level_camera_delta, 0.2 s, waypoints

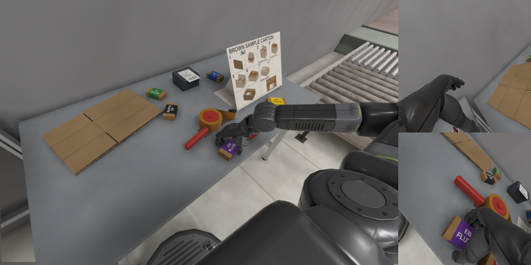R 151 536 363, 15 98 -11, -80 18 58, 78, tips 15 2 124, 21 100 125, 4 91 125, -13 91 121, -27 92 108. L -503 261 172, -19 87 46, 32 50 -80, 96, tips 15 12 123, 21 -106 124, 4 -106 125, -13 -107 122, -28 -104 102. Base. Head -32 46. Camera 559, 4 77 64, 100 -5 0

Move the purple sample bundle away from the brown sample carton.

R500482500500500499510t500493500i500505499m500507500r500507500l500507497 L500500501 B500500500 E501500
